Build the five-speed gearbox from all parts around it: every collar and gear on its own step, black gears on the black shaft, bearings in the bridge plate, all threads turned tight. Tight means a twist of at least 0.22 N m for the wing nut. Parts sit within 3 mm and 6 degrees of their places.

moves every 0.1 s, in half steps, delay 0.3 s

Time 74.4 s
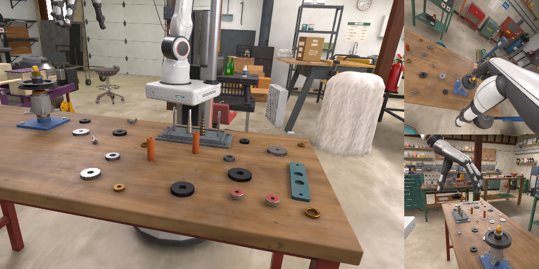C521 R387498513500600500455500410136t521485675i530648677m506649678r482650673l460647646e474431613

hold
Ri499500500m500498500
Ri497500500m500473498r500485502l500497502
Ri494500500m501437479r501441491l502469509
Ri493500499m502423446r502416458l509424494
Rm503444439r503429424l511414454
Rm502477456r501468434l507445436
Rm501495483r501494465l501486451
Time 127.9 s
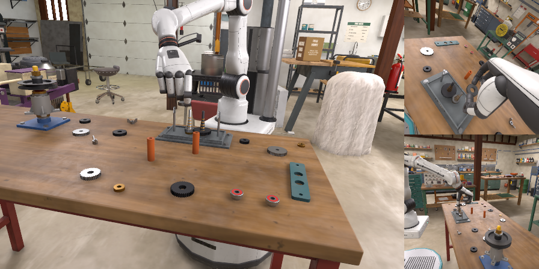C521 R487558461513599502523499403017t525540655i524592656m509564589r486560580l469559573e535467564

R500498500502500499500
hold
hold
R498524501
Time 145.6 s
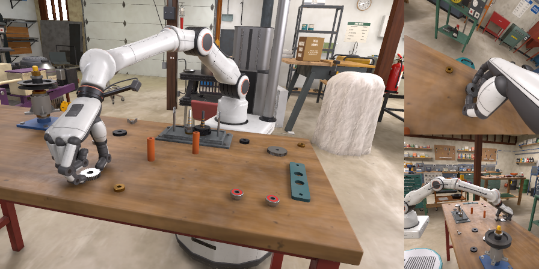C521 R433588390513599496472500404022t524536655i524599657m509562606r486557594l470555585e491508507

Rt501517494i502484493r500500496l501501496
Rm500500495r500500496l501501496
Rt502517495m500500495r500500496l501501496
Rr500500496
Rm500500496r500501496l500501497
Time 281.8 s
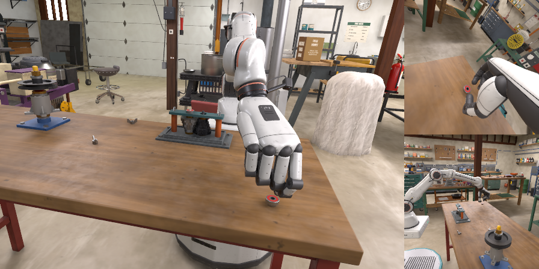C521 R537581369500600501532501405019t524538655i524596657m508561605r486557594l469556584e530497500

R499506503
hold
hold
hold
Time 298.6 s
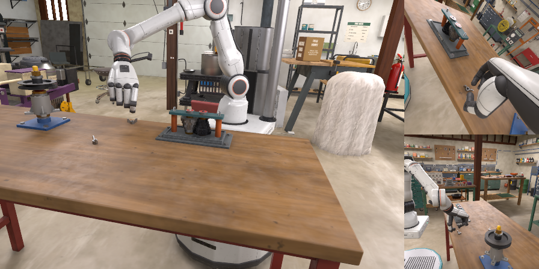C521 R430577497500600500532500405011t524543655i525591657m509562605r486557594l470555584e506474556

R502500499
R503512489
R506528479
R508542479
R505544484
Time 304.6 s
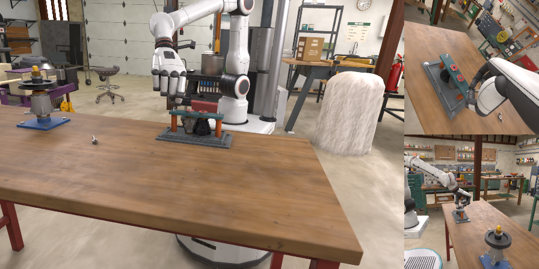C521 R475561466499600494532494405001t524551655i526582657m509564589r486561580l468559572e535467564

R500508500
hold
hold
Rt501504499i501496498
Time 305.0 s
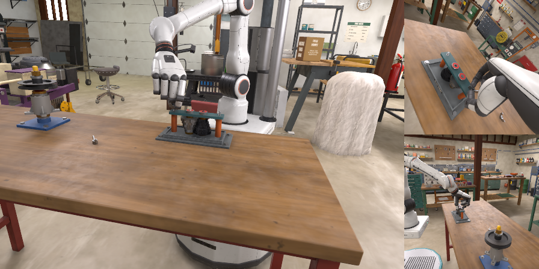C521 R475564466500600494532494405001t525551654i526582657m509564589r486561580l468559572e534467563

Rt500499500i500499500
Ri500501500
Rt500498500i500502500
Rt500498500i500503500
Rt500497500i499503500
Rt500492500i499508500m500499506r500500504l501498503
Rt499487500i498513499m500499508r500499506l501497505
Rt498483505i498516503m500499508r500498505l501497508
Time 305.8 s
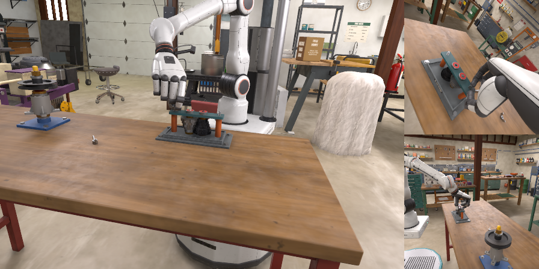C521 R475564466499600494532494405005t525548654i525585657m509564589r486561580l468559572e534467563

Rt495484513i497517513m499500508r500497508
Rt498485519i498516521m499499508r499500505l500500504
Rt501491516r499501505l501500502
Rt502496508i500504507r500500503l501500502
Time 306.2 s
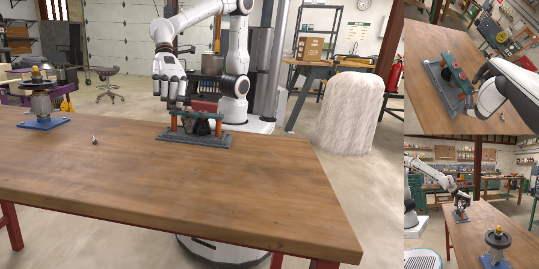C521 R475564466499600494532494405031t522530660i522603662m509562599r486558587l469556580e534467563

Rt500500502m500500501r500498503l501500502
Rt501499501r500499502l500500502
Rt501497501
Rt499497500r500500501
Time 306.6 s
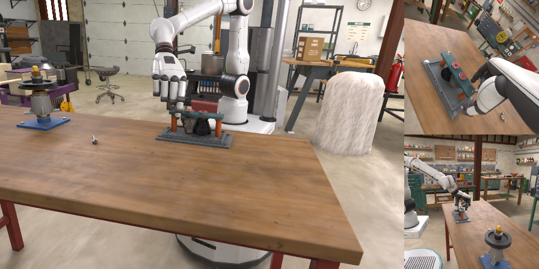C521 R475564466499600494532494405045t523521676i521614678m508562605r486558592l470556583e534467563

Rt498499500l501500501
hold
hold
R501492502
R501482502
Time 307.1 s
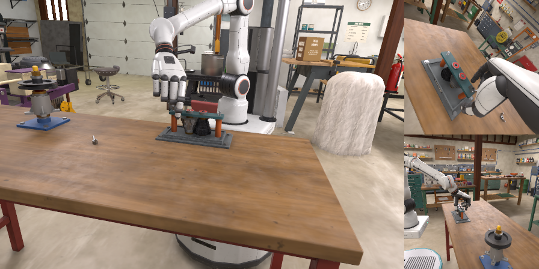C521 R475564466499600494532494405047t521519677i521614678m508562605r486557594l470556585e534467563

R499474503494498494500t500499500i500501500
R497472505486494483500
R492478515480492475500
R488486527476492472500
R487494533476492472500
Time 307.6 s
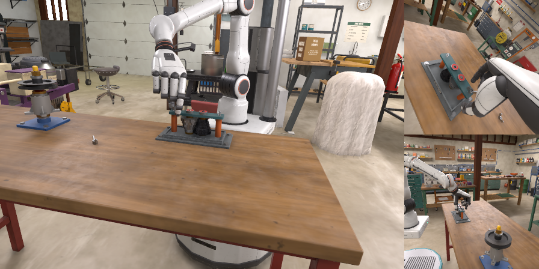C521 R475560466503600490533490406048t521519677i521614678m508562605r486557594l470556585e533468563

R489500533477492474500
R493504523483494478500
R497504509492496488500
R501502502
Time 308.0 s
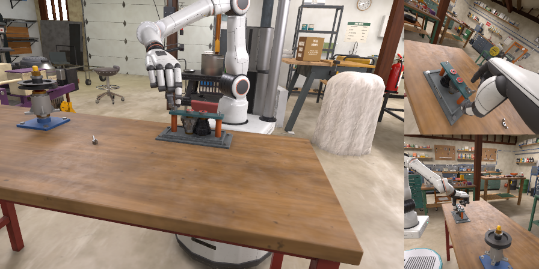C521 R474557471524593472534465413049t521518677i521615678m508562605r486557594l470556585e526468560

hold
hold
R500510500
R498520501
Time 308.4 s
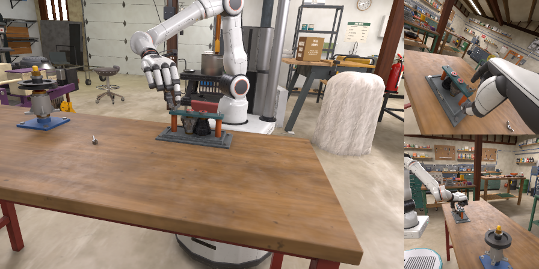C521 R474557472530590469534459415049t521518677i521615678m508562605r486557594l470556585e523469559

R498524501
R497520499
R492514496
R486508496
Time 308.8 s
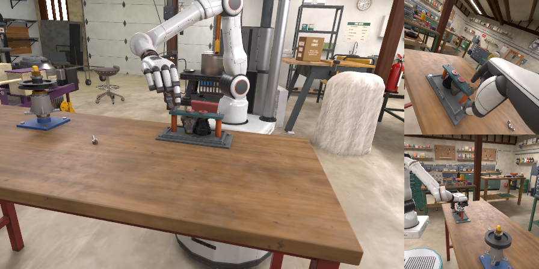C521 R473560472530590469534460415049t521518677i521615678m508562605r486557594l470556585e521469558

R475502500
R468500506
R471498515
R479500526
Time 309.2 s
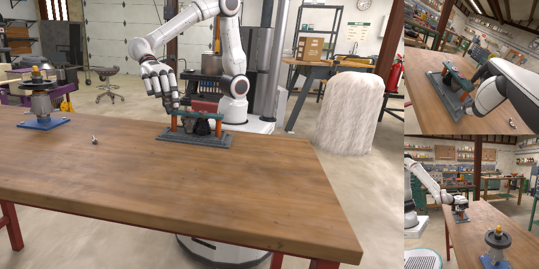C521 R471563471530590469534460415049t521518677i521615678m508562605r486557594l470556585e517470557

R487498533
R499498536i500497500
R515500533
R525500528i500496500
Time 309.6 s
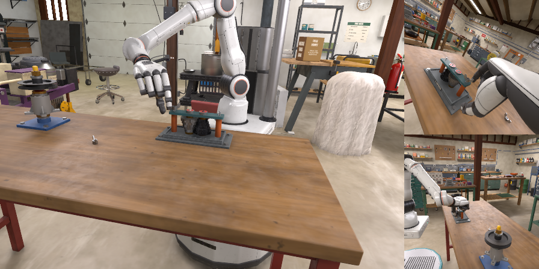C521 R465563475530590469533460415050t521518677i521617678m508562605r486557594l470556585e514471557

R532500515i501496500
R537498503
R536500489i502498500
R530500476
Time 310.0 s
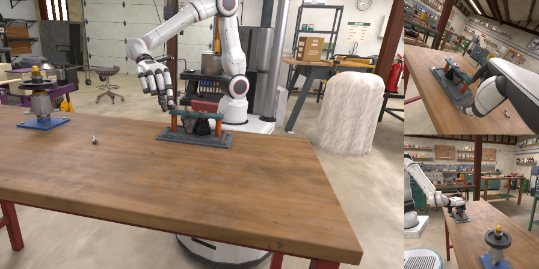C521 R468563481529590468533459415049t521518677i520615678m508562605r486557594l470556585e519469559

R517498467i501502500
R506498465i500505501
R490498468i500507501
R479500473i499507501
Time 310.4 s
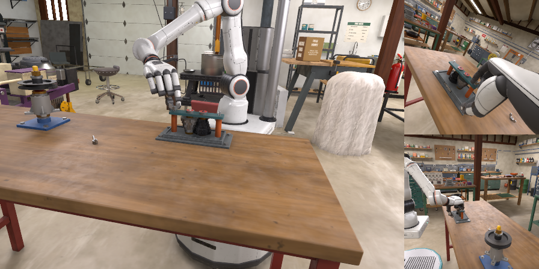C521 R475563478530590469533460415046t521518677i522609678m508562605r486557594l470556585e522469560

R469500482
R465498494i498503500
R466498511i498501499
R471500522
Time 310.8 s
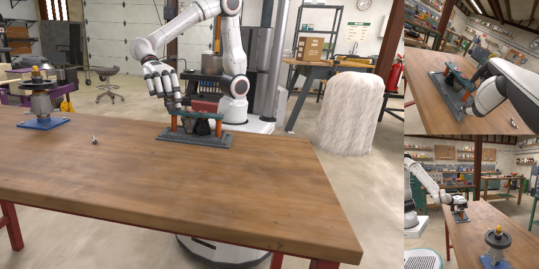C521 R472563472530590470534460415049t521518677i523615679m508562605r486557594l470556585e518470557

R482500531i499498499
R494500535i500496500
R507500536i500495500
R518498530i501494500
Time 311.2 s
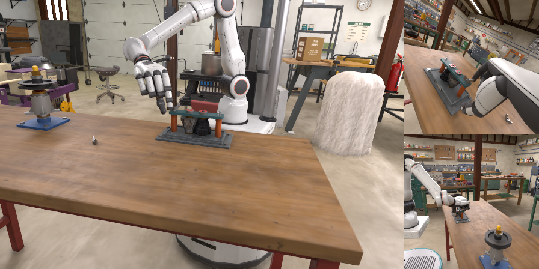C521 R465563474530590469534460415051t521518677i521619678m508562605r486557594l470556585e514471556

R530498522
R537500509i501495500
R537500497i501497500
R533500483i502499500
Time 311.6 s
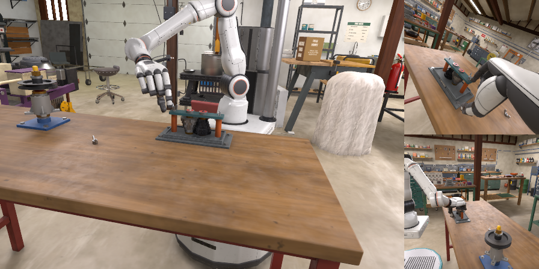C521 R467563481529590468533459415050t521518677i520616678m508562605r486557594l470556585e518470559

R523498472
R513498467i501503500
R499498465i500506501
R486500469i500507501
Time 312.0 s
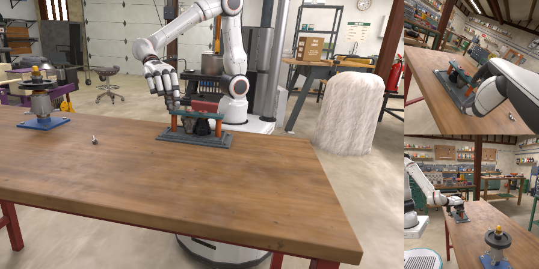C521 R474563479529590469533460415046t521518677i522609677m508562605r486557594l470556585e522469560

R474500477i499507501
R467500487
R465498503i498503500
R467498515
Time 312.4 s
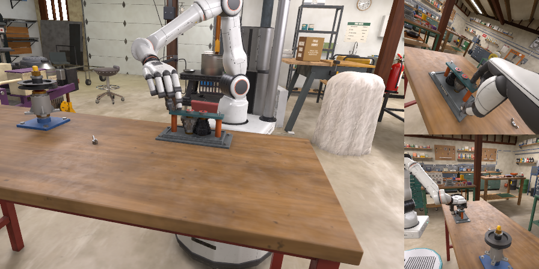C521 R472563472530590470534460415049t521518677i523614679m508562605r486557594l470556585e518470557

R475500527
R486500534i499497499
R501500537i500496499
R513500534i500495499
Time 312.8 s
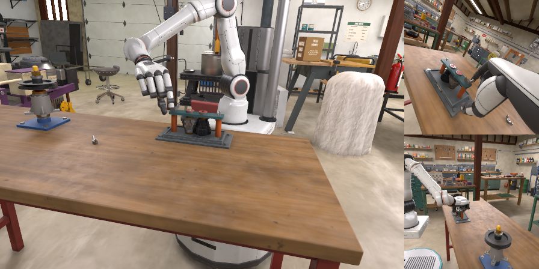C521 R466563473530590469534460415051t521518677i521619679m508562605r486557594l470556585e514471556

R525498526i501495500
R533498517i501495500
R535500504i501495500
R535500491i502497500
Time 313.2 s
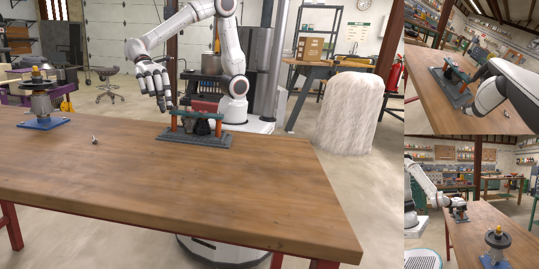C521 R467564480529590469533459415050t521518677i520617677m508562605r486557594l470556585e517470559

R531500478i501500501
R520498471i501502501
R506498467i501505501
R493498464i500507500
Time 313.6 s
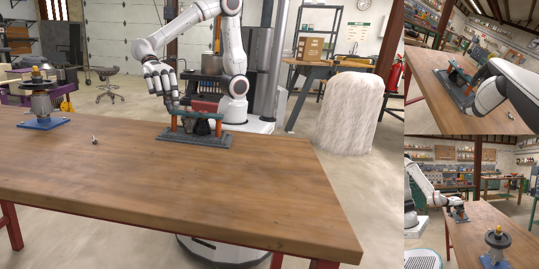C521 R473564480529590469533460415047t521518677i521610677m508562605r486557594l470556585e522469560

R480500471i500507500
R471500480i499506500
R465500494
R465498509i498502500
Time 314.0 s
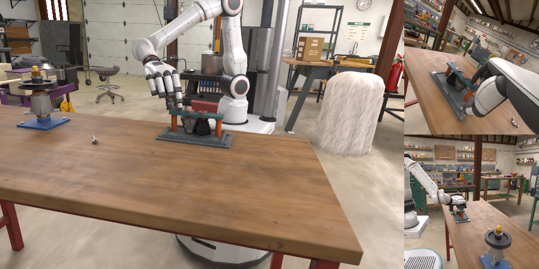C521 R474564473530590470534460415047t521518677i523612678m508562605r486557594l470556585e519470557

R471498522
R480498529i498498500
R492500536i499496500
R507500536i500495500
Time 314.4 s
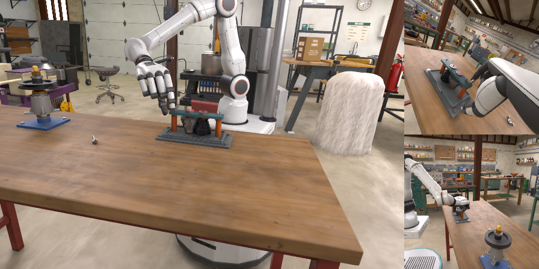C521 R467564472530590469534460415051t521518677i522619678m508562605r486557594l470556585e514471556

R518500532i501494500
R529500524i501494500
R535500510i502494500
R537500499
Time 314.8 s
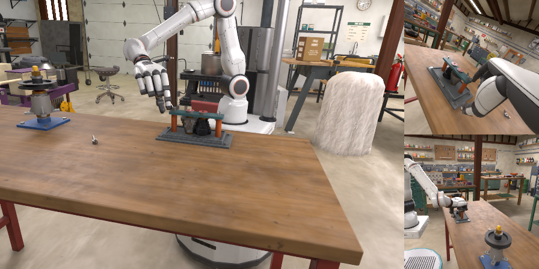C521 R466564479529590469533459415051t521518677i520618678m508562605r486557594l470556585e517470558

R533500485
R525498473i501501500
R513498467i501503500
R499498465i500506500
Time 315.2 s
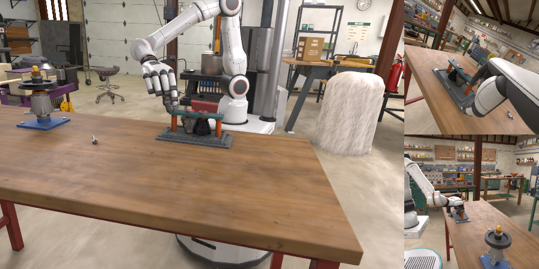C521 R473564481529590469533460415047t521518677i521610678m508562605r486557594l470556585e522469560

R486500469i500507500
R476500476i499507500
R469498489i499506500
R466498500i498504500
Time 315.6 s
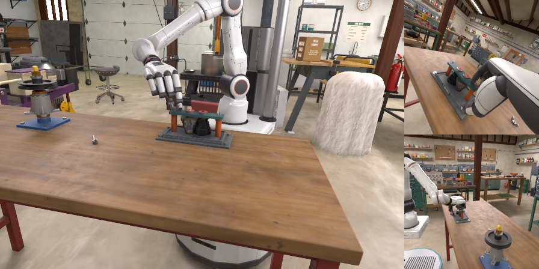C521 R474564474530590470534460415047t522518677i523611678m508562605r486557594l470556585e520469558

R471498515i498501500
R478500524i498499500
R485500526i499497500
R493500525i499494500
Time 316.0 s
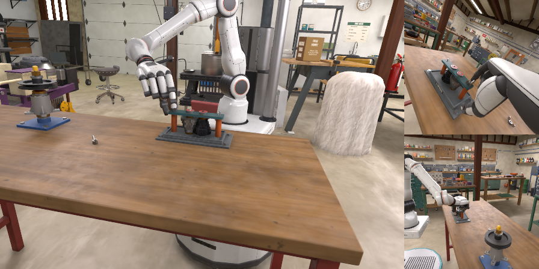C521 R468564472530590469534460415051t521518677i522619678m508562605r486557594l470556585e515471556

R498498521i500491500
R501498516i501490500
Ri502489500
Ri502488500
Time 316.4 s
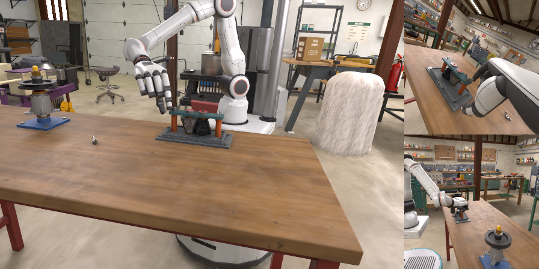C521 R466564477530590469534460415052t521518677i520622678m508562605r486557594l470556585e515471557

Ri502487500
R502500506i502487500
Ri502487499
R505500509i503487499
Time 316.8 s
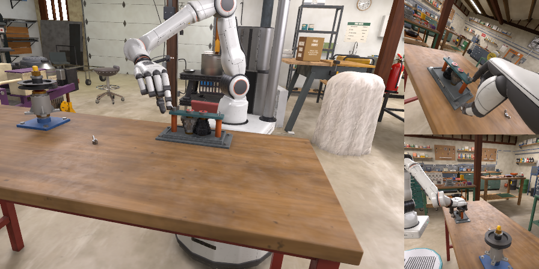C521 R465564477530590469533460415051t521518677i520619678m508562605r486557594l470556585e515470557

R511502513i503487499
R514502517
R516502518i503488500
R518502517
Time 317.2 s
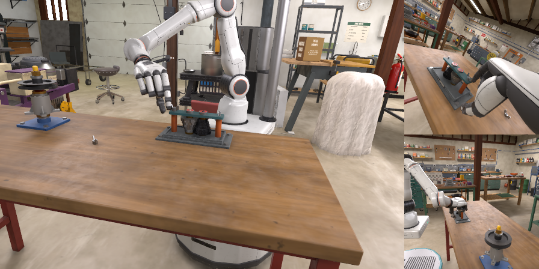C521 R466564478529590469533460415050t521518677i520616678m508562605r486557594l470556585e516470558

R522502516i505487500
Ri506485500
hold
R516502510i507484500
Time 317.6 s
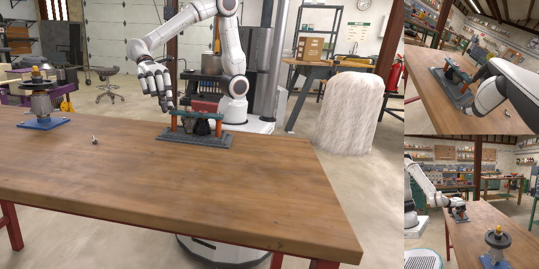C521 R467564480529590468531460414050t521518677i518617678m508562605r486557594l470556585e518470559

hold
Ri508483499
Ri508482499
R513502507i509482499
R505500503i509481499
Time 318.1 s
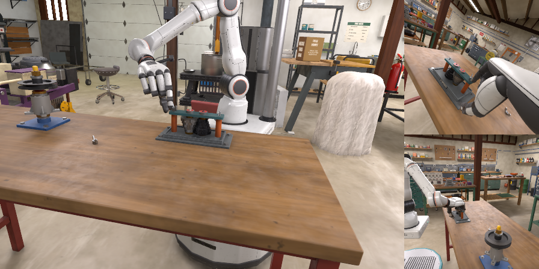C521 R468564480529590468530460413050t521518677i518617678m508562605r486557594l470556585e519469559

R498500501
R494498500i507482499
R494492500t500501500i502494500
R497478499i500503501
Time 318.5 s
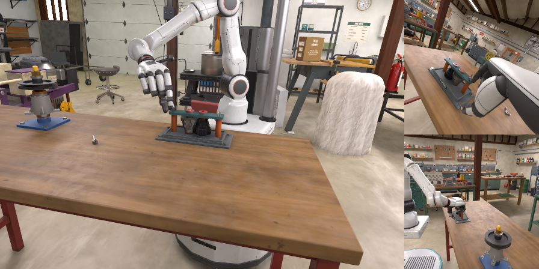C521 R467564479529590468530460414049t521518677i522615678m508562605r486557594l470556585e518470559

R499470496501500502500t500503499i495504491
R494472494505508503500t501507492i498497480
R483480485509518503500t501512483i499495480
R466492473511526503500t501509481i501493489
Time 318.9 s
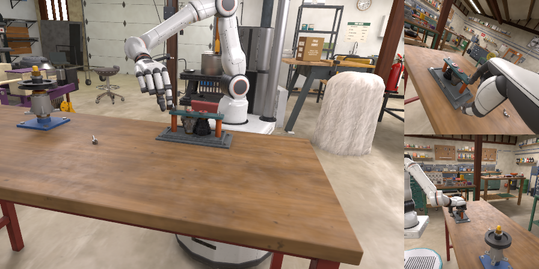C521 R465560479529591469532460414043t521519676i524605676m508562605r486557594l470556585e517470559

R453504463512530505500t500502491i501491497
R444512455513530507500t501504493i501494499
R441514452513530507500t501510497i500494500
R438518450513532507500t501511497i500495500
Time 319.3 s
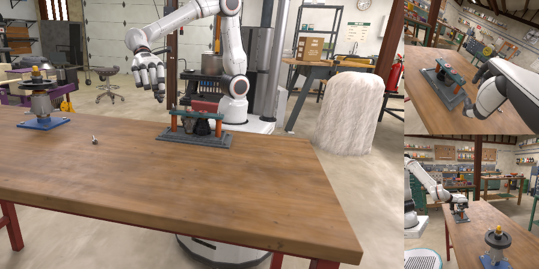C521 R459558475524593472520467408027t523531659i524598657m508562605r486557594l470556585e520469559

R439518452513534507500t501508499i500496500
R439518452513534508500t500502500
R439518452511532509500t500501500
R438522450511532509500t500501500
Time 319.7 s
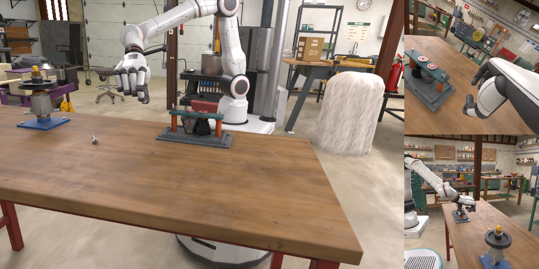C521 R446562465516596479499479402014t524540655i524591657m508561605r486557594l470556585e515471555

R441524452513532508500t500499499i500498499
R441524454513530508500t501502499i501496499m500500499r500500498l500500498
R444526455513530508500t501500500i500499500m500500501r500500499l501500500
R449528459511532509500t500504499i500497499m500501500r500500499l500500499
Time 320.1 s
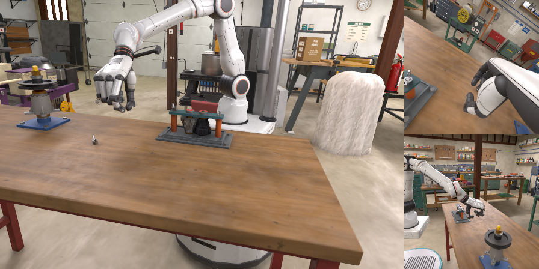C521 R430568453508599488474491404012t524542655i525590657m508561605r486557594l470556585e510473548

R462526466511530509500t500501500i500501500m500501501r500500501l500500501
R478522478509524508500
R490518488506516506500t500500501
Rm500500501
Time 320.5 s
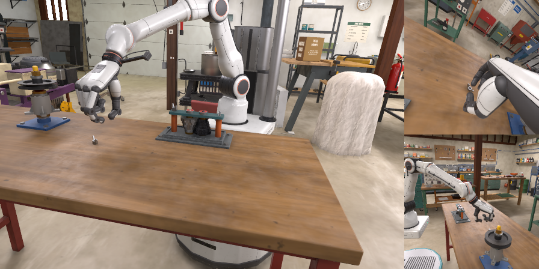C521 R420573446504600496456498410009t524544654i525588656m509561604r486557593l470556584e504478540

hold
hold
hold
R495514491
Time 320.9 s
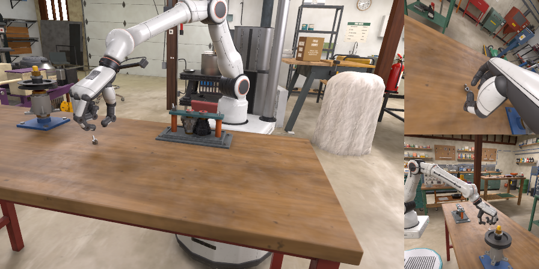C521 R418577443501600500448501415010t524544655i525589656m509562605r486557594l469556585e504478538

R492530482
R492544482
R494542487
R496532495
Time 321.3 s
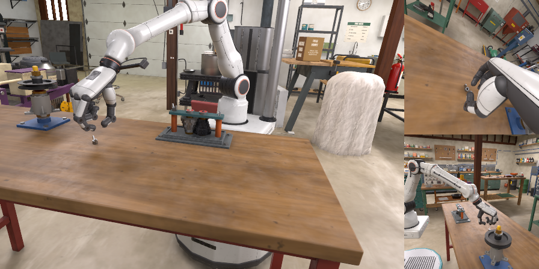C521 R417579442500600500448500415010t524544655i525589656m509562605r486557594l469556585e502480536

R502520499
R503508501
hold
R500498500
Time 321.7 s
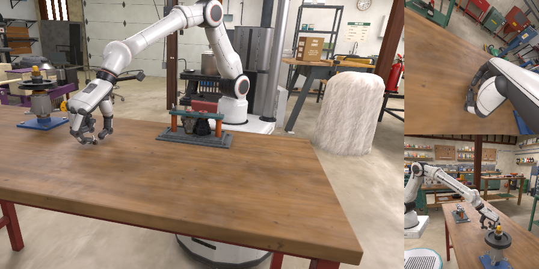C521 R416587440501600501448501415010t524544655i525589656m509562605r486557594l469556585e500482534

Rt500503500i500497500
Rt500505500i500495500
Ri500495500
Rt500503500i500495500
